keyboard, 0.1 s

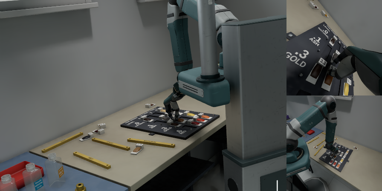R 90 548 1553, 12 99 6, -67 4 75, 6, tips 15 32 124, 15 61 125, 7 44 64. Base. Camera 582, -3 26 96, 99 11 0

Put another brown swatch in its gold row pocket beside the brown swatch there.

> f1 x6
